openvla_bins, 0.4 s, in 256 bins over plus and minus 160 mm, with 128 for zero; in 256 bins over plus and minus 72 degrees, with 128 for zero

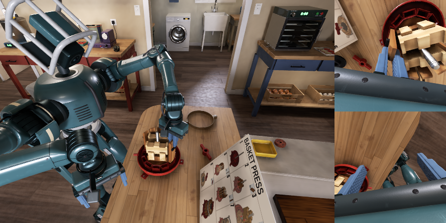R -185 243 513, 4 79 61, -83 36 -42, 106. L 24 132 718, 1 79 62, -80 -36 47, 11. Base. Camera 1504, -2 -79 -61

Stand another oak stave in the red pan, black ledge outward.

128 128 128 128 128 128 245 127 133 133 128 128 128 0 128 128 128
